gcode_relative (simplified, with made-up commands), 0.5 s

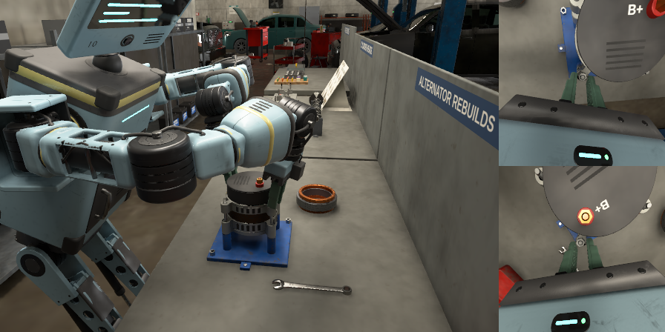R 527 -132 999, -19 7 -98, 33 94 0, 19. L 403 -10 999, 20 -7 -98, -33 -95 0, 19. Base. Camera 568 -885 1397, -12 92 -38, 99 12 -2

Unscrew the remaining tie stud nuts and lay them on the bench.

T1 G91 G1 X-5.9 Y-5.1 Z-0.2 A0.0 B-0.1 C-53.3 S18.9
T2 G91 G1 X5.6 Y5.2 Z0.4 A0.3 B0.3 C-53.0 S19.0
